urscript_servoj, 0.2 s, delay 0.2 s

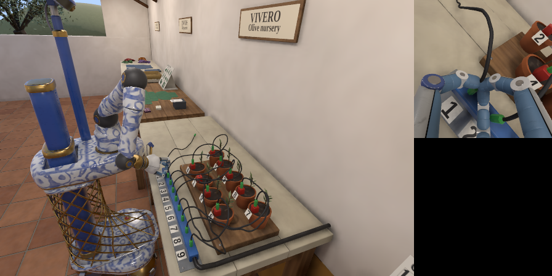R joints 59 45 -27 135 80 78 -89, 293 -228 67, 80 32 -51, 36 -93 -2, 0, tips 0 -12 134, 1 -1 133, -8 6 132. Torso joints 524. Base. Camera 43 -1114 680, 42 79 -45, 89 -45 3
servoj([1.0289, 0.7838, -0.4655, 2.3523, 1.4011, 1.3667, -1.5468])
rq_move(255)
set_thumb([0.000, -0.012, 0.134])
set_index([0.001, -0.001, 0.133])
set_middle([-0.008, 0.006, 0.132])
set_torso([0.524])
set_base([0.000, 0.000, 0.0000])

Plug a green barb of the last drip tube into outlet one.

servoj([1.0339, 0.8043, -0.4580, 2.3452, 1.4101, 1.3647, -1.5581])
set_thumb([0.000, -0.009, 0.129])
set_index([-0.002, -0.001, 0.127])
set_middle([-0.005, 0.003, 0.127])
set_base([0.000, 0.000, -0.0002])
